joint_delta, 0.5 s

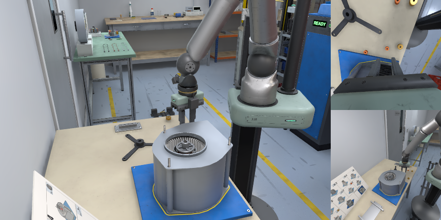R joints 20 22 -35 132 25 31 -114, 268 -284 126, 0 0 -100, -63 78 0, 32. Torso joints 569. Base. Camera 1136 -239 586, -90 -13 -42, -13 99 -2

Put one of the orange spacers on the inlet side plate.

R637606645514627372383500 B500500500
